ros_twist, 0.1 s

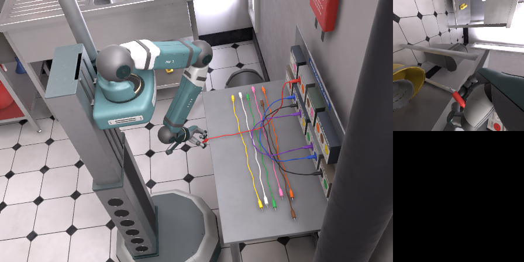R 299 118 -21, 72 -22 -66, 14 98 -17, 8, tips 18 30 107, 18 63 108, 6 44 74. Camera 326 -975 1359, -4 64 -76, 99 -9 -13

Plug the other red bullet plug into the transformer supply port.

twist: {linear: {x: 0.002, y: -0.002, z: -0.003}, angular: {x: 0.02, y: 0.01, z: 0.03}}
gripper: {position: 0.001}
thumb: {thumb_x: 0.001, thumb_y: 0.025, thumb_z: -0.005}
index: {index_x: 0.006, index_y: -0.025, index_z: 0.000}
middle: {middle_x: 0.000, middle_y: 0.000, middle_z: 0.000}
